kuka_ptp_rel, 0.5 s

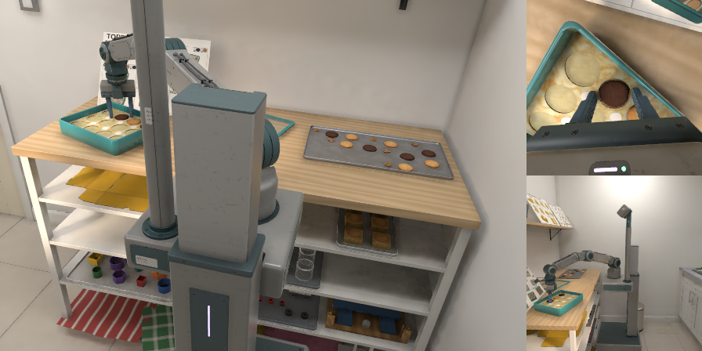R joints -52 68 4 39 -5 70 28, 503 575 46, 6 3 -100, 44 -90 0, 57. Torso joints 532. Base. Camera -745 -189 630, 85 16 -50, 22 -97 6

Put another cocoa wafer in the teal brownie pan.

PTP_REL {A1 0.65, A2 -3.69, A3 0.07, A4 2.47, A5 0.09, A6 1.22, A7 -0.52}
GRIP(53.5)
